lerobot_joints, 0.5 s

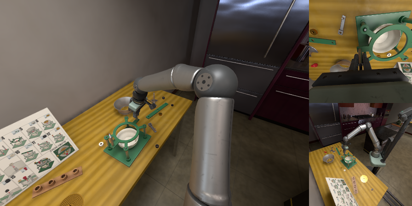R joints 31 34 49 99 -24 46 -20, 593 83 161, 17 17 -97, -71 70 0, 13. Torso joints 540. Base. Camera 16 128 703, 75 -21 -62, -26 -96 0
{"j1.pos": 30.7, "j2.pos": 34.2, "j3.pos": 48.6, "j4.pos": 99.4, "j5.pos": -23.5, "j6.pos": 46.4, "j7.pos": -20.5, "grip.pos": 12, "t1.pos": 539.5, "forward.pos": 0.0, "left.pos": 0.0, "turn_left.pos": 0.0}

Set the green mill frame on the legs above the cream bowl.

{"j1.pos": 30.5, "j2.pos": 34.6, "j3.pos": 48.4, "j4.pos": 99.6, "j5.pos": -23.5, "j6.pos": 46.0, "j7.pos": -20.5, "grip.pos": 23, "t1.pos": 539.7, "forward.pos": 0.0, "left.pos": 0.0, "turn_left.pos": 0.0}
